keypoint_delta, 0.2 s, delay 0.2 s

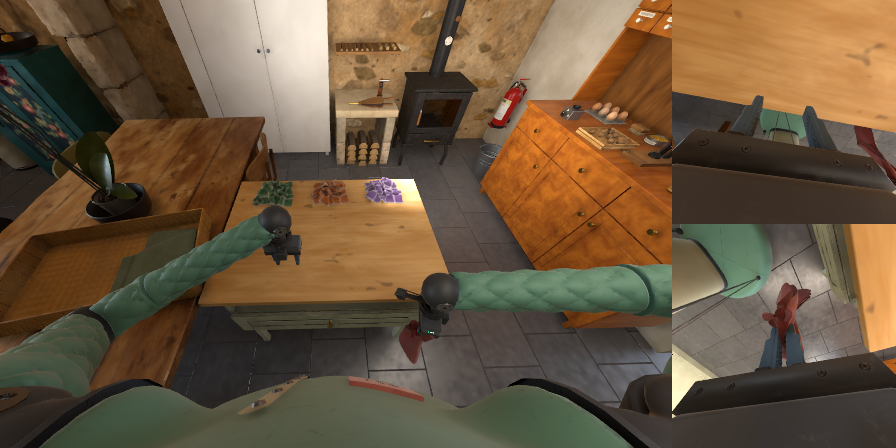R 254 726 202, 3 99 -11, 24 10 97, 7. L -165 686 405, 0 100 0, 100 0 1, 56. Base. Head 0 50. Camera 1608, 0 77 64, 100 0 0

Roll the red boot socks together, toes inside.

R501504496508501508492500501 L500500500 B500500500
